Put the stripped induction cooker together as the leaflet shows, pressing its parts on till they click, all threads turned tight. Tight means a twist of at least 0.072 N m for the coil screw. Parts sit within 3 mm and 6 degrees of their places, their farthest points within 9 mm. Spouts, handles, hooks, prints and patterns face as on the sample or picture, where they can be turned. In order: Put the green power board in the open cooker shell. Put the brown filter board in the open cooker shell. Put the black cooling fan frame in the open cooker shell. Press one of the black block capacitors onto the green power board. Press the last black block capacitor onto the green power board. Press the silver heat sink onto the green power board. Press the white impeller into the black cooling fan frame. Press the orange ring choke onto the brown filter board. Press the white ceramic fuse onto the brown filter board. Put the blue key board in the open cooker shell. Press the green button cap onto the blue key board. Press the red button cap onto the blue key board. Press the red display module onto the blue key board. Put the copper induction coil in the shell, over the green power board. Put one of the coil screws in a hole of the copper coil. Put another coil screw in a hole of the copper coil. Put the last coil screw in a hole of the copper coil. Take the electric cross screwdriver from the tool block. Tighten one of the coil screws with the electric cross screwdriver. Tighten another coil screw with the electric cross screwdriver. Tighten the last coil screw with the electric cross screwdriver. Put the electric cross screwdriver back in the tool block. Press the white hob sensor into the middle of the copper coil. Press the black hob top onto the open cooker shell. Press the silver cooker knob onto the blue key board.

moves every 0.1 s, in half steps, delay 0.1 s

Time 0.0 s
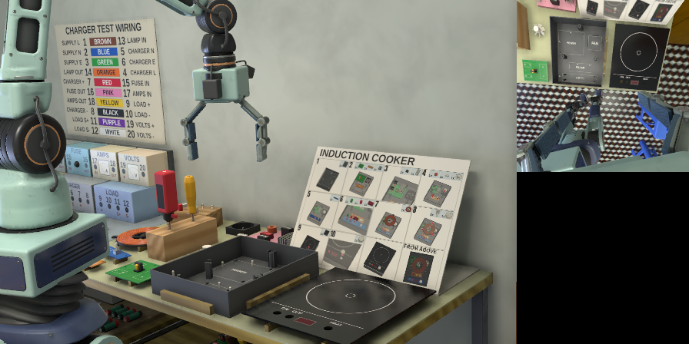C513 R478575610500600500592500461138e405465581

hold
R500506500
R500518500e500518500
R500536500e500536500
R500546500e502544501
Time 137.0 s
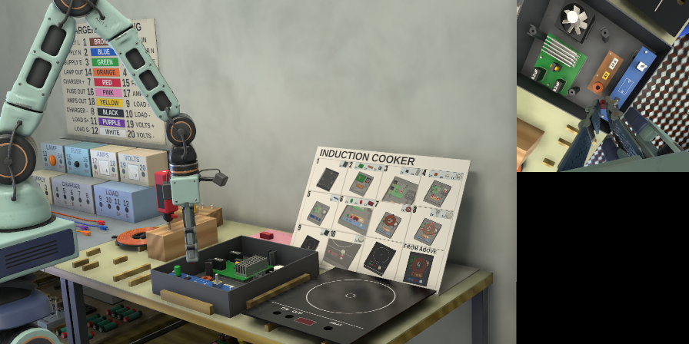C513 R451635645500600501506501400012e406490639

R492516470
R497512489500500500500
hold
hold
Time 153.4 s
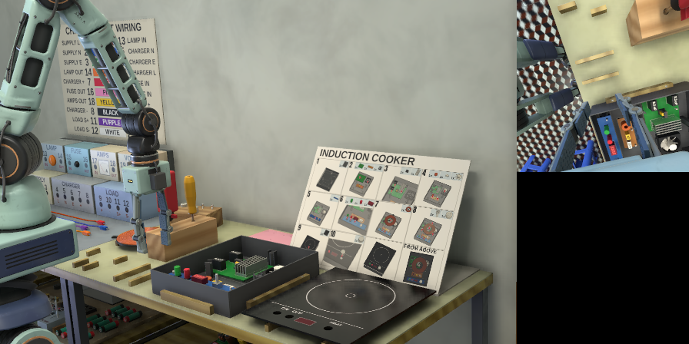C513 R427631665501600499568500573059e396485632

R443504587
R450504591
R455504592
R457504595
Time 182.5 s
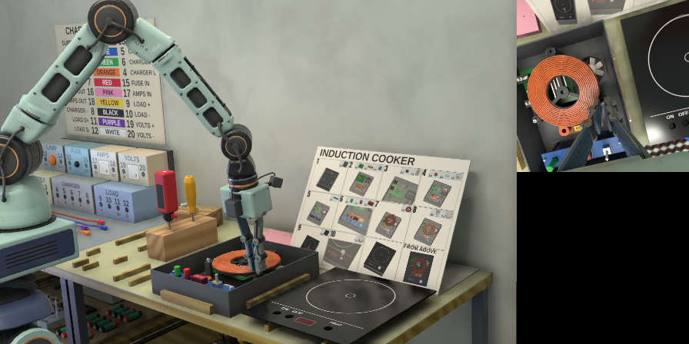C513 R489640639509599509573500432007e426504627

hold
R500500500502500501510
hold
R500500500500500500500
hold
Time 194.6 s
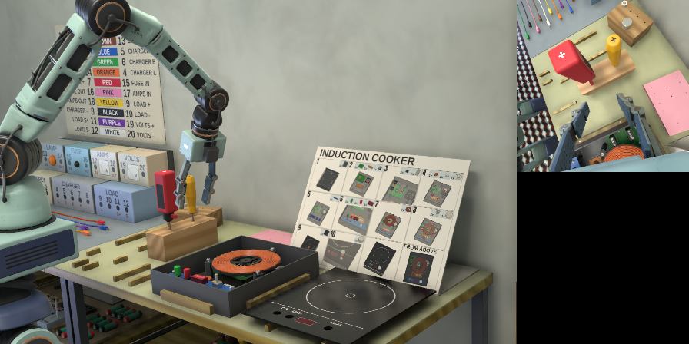C513 R448616704474593527578504562064e420499632

R461502519511476501500
R477508512
R490508506
hold
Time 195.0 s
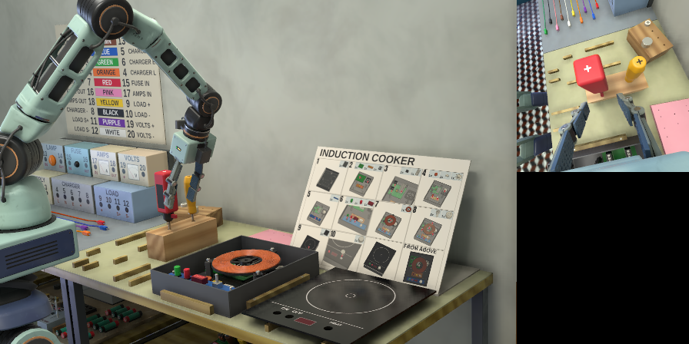C513 R441617708469591528568500573064e421500631

hold
R500500500
R499500502
R494502506
R490506510
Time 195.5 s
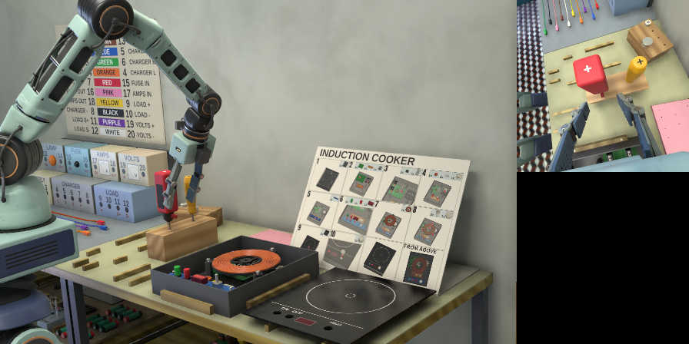C513 R441617708469591528568500573064e421500632

R480510519
R473514524
R468516528
R471516527502502501500
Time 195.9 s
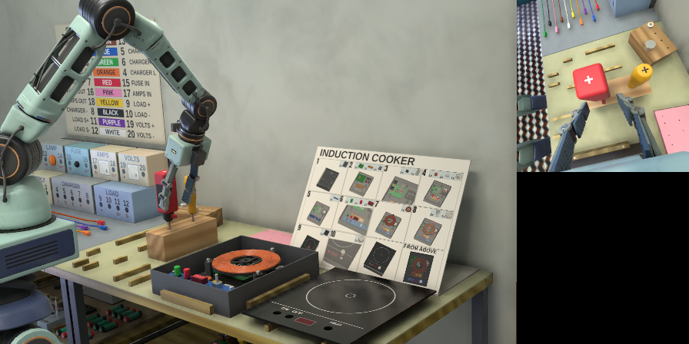C513 R436619712469591528568500573064e422500635

R476512521
R485506514
R494502506
hold
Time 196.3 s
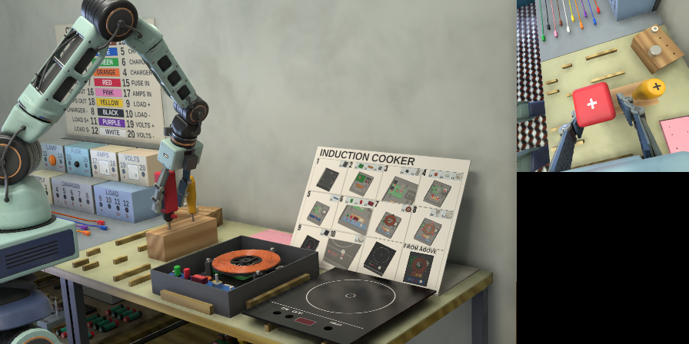C513 R432622716469591529569500573064e422501637

R500500500
R500500500500500500464
hold
R500500500
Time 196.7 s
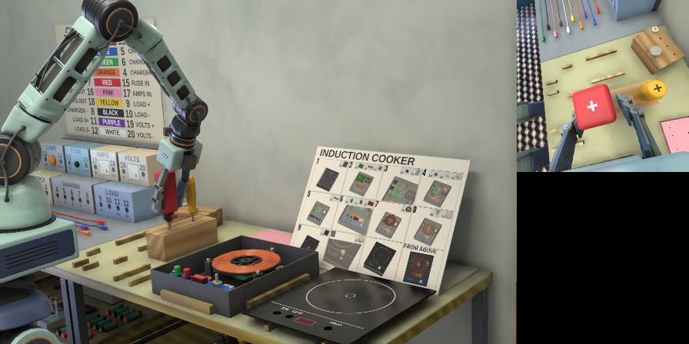C513 R432622716469590529569500573057e422501637

hold
hold
hold
hold
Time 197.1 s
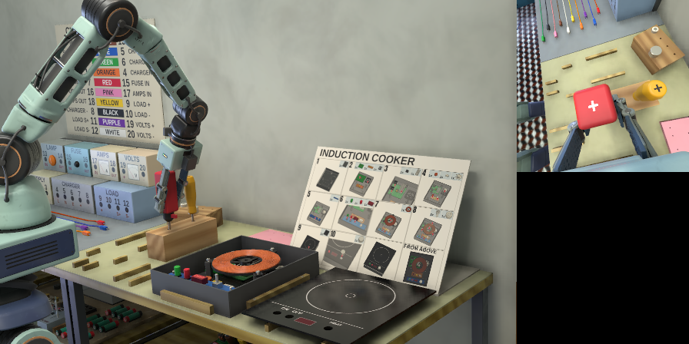C513 R431622716469590529569500573041e422501637

hold
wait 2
R500490500
R500476500
R500452500
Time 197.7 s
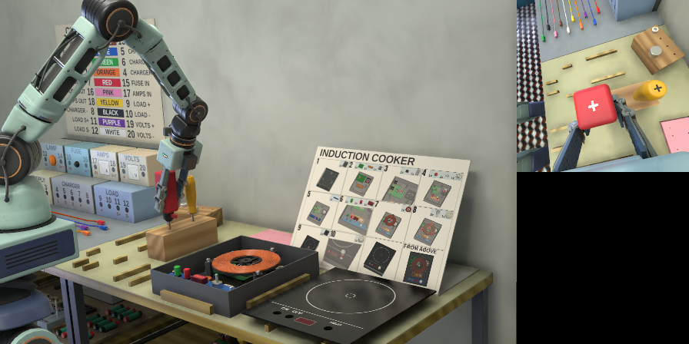C513 R432621716469591529569500573041e421500636

R500428500
R501410498
R503402495500500500500
R516414472
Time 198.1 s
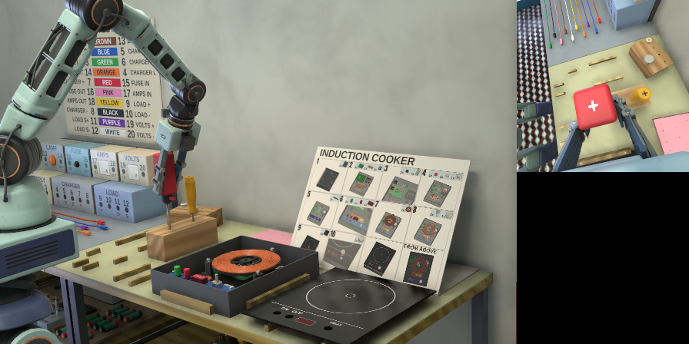C513 R432604716470591529569500572041e411492633

R530432448
R541464427
R548496415500498500500
R550514411
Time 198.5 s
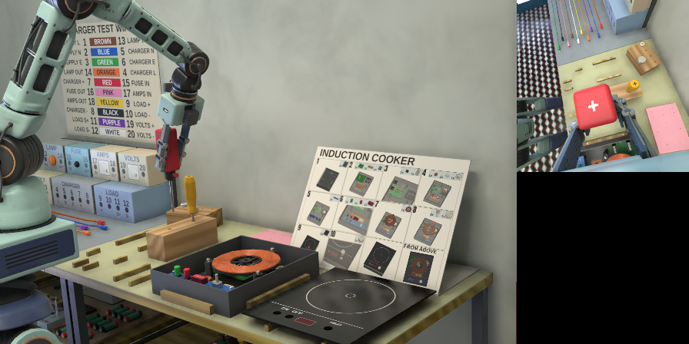C513 R437593706470591529569500572041e405489629

R551520410
R550522411
R550522411
R550524411498498499500
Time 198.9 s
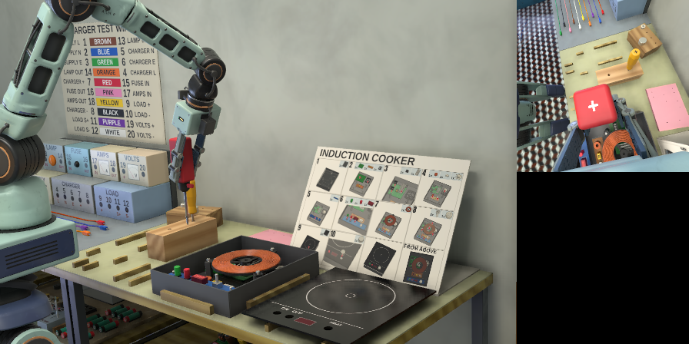C513 R448597687469591529569500573041e407491621

R548526415
R540534430
R528538451
R515534474
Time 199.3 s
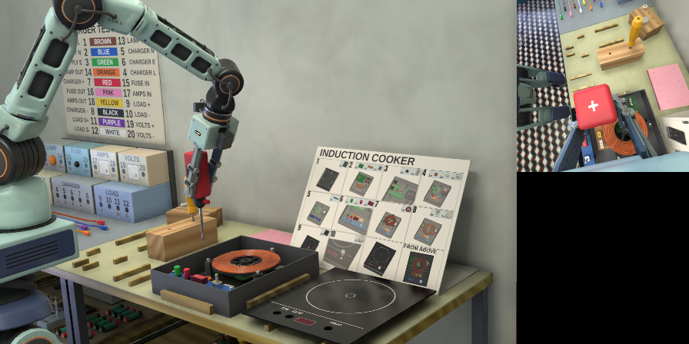C513 R459604668469591529568500573041e414496613

R505524491498500499500
R500512500
R499502502
hold
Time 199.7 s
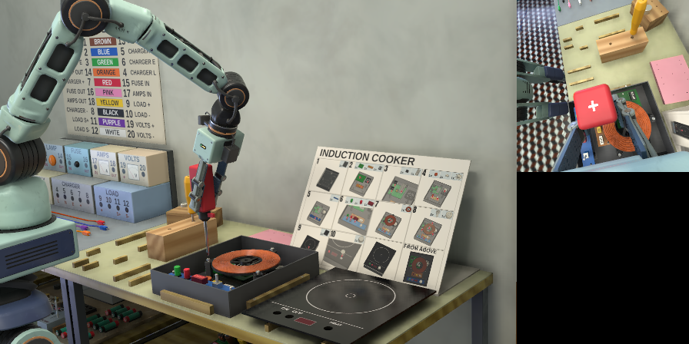C513 R460609666470591528568500573041e415497613

hold
R500500500
R500504500
R498508499
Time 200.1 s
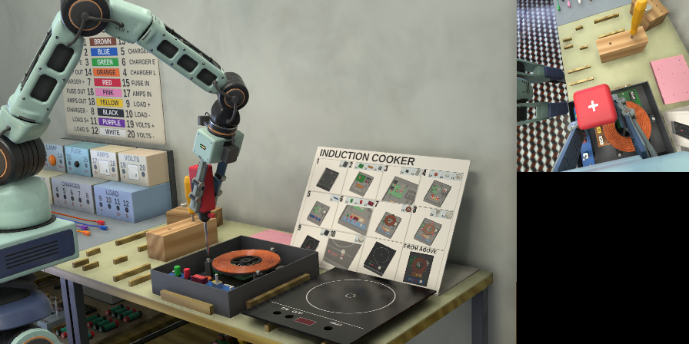C513 R460609666470591528568500573041e415497613

R500508500
R500508500
R500508500
R500510500
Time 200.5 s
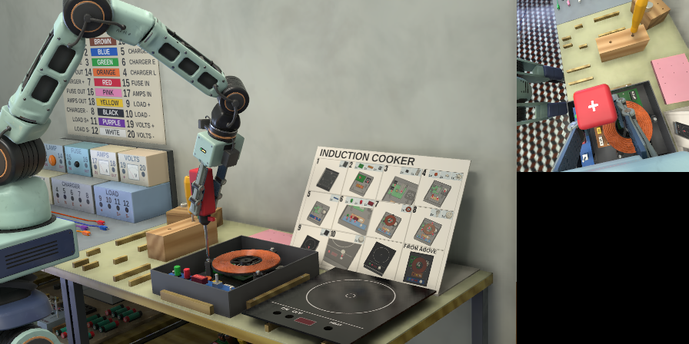C513 R460611666470591528568500573041e416498613

R500516500499500497500
R500520500
R500524500
hold
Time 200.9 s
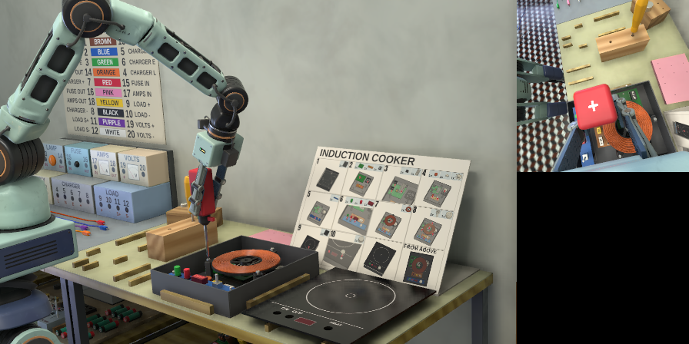C513 R460611666470591528568500573041e417498613

hold
hold
hold
hold
